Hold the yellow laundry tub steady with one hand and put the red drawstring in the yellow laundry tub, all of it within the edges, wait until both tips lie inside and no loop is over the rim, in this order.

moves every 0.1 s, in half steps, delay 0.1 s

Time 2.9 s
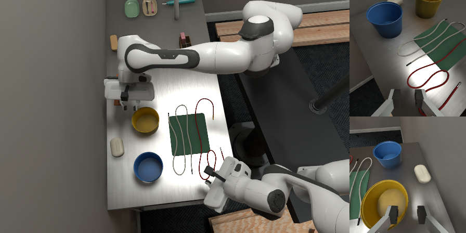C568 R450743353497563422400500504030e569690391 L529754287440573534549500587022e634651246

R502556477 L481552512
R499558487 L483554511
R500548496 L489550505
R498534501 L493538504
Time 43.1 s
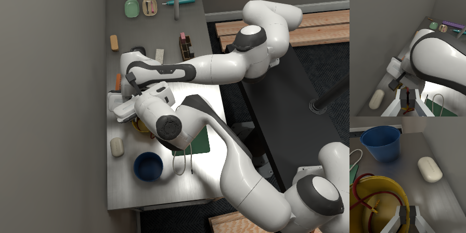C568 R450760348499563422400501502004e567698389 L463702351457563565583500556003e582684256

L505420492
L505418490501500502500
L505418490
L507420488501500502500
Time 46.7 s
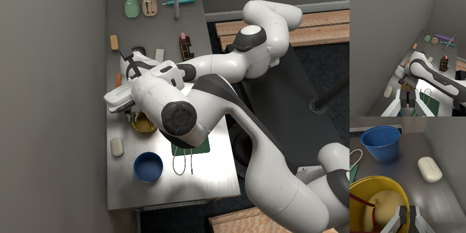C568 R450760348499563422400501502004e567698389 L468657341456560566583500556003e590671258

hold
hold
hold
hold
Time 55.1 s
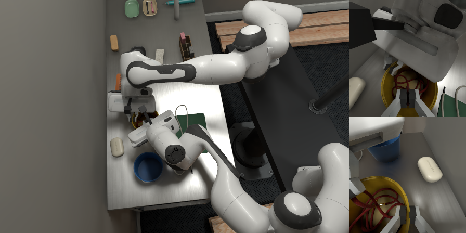C568 R450760348499563422400501503004e567698389 L466752346457563565583499556003e579704248

L500520500e497518499
L500510500
hold
hold
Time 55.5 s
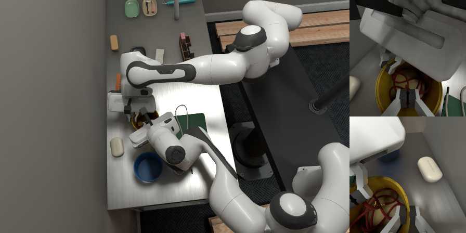C568 R450760348499563422400501503004e567698389 L466755346457563565583500556003e578706248

hold
L500500500500500500515
hold
hold
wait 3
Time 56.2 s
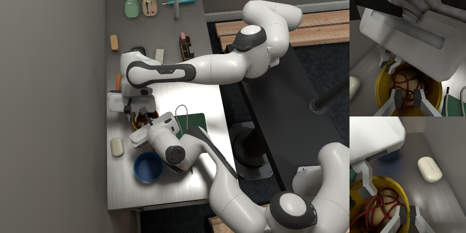C568 R450760348498563422400501503004e567698389 L466755346457563565583500556018e578706248

L499496498
L502484496
L505466492
L511444484
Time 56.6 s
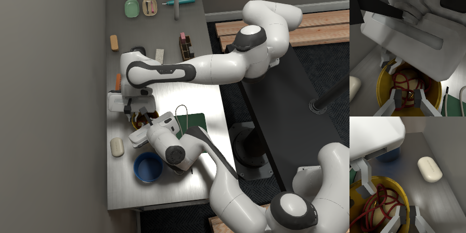C568 R450760348499563422400501503004e567698389 L466754345457563565583500556018e579705247

L517428475500500500540
L524416463498500501540
L530414457500502500540
L530422454500502500540
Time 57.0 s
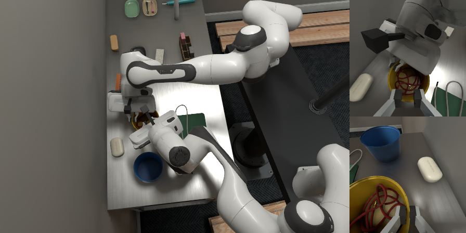C568 R450760348499563422400501502004e567698389 L470739340456563564583500556018e584697242

L529436456499500498540
L523454466499500498540
L517472475502502499528
L506488487
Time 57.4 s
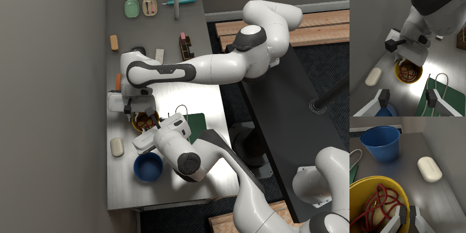C568 R450760348498563422400501503004e567698389 L477724330456563564583500556058e595690233

hold
hold
hold
L502500499
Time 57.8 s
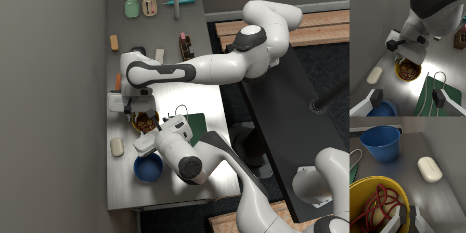C568 R450760348499563422400501502004e567698389 L477723329457563565583500555080e595691232

hold
L500500500
hold
hold
R500500500499500503518
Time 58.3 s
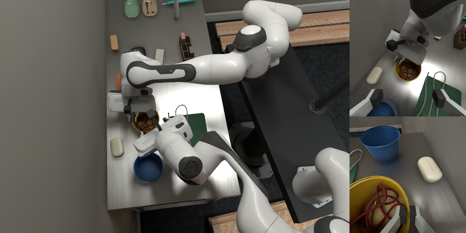C568 R450760348498563422400501503004e567698389 L477723329457563565583500555080e595691232

hold
hold
R499502498501500502500
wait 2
R501496502
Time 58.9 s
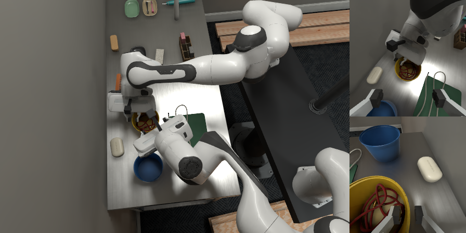C568 R450760348498563422400500503022e567698389 L477723329457563565583500555080e595691232

R500484504
R499466510
R499442520
R501424531500500500540
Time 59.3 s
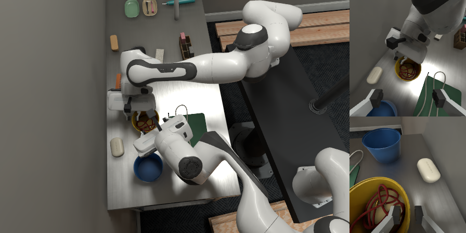C568 R450757349498563422400500503022e568696389 L477723329457563565583500555080e595691232

R504416543500500500540
R503416553500500500540e507462515
R502424556500498500540
R501436554502498499540
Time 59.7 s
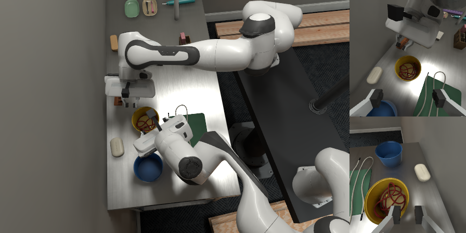C568 R451737359497562422400499503024e571685393 L477723329457563565583500555080e595691232

R501454542501500497540
R499470529500500500524
R500488512
R500496504
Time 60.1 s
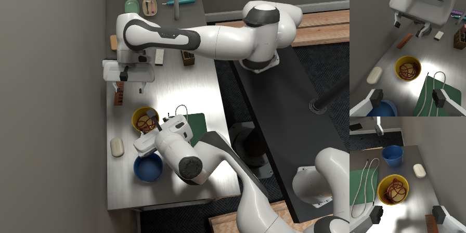C568 R451728367497563422400500503080e571681395 L477723329457563565583500555080e595691232

hold
hold
hold
hold
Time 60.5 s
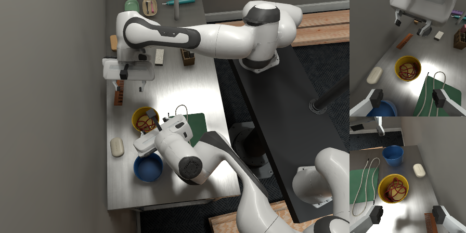C568 R451728368497563422400499503080e571681395 L477723329457563565583500555080e595691232

hold
hold
hold
hold
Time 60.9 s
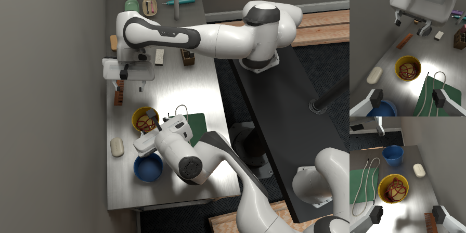C568 R451728368497563422400499503080e571681395 L477723329457563565583500555080e595691232

hold
hold
hold
hold
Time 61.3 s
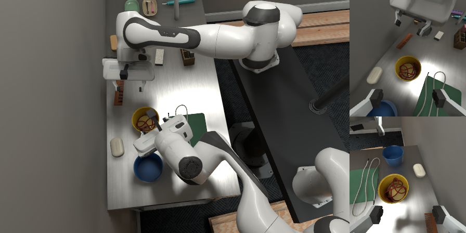C568 R451728368497563422400499503080e571681395 L477723329457563565583500555080e595691232

hold
hold
hold
hold
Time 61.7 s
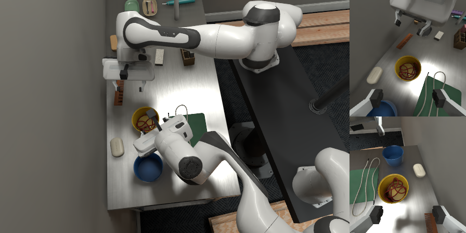C568 R451728368497563422400499503080e571681395 L477723329457563565583500555080e595691232

done
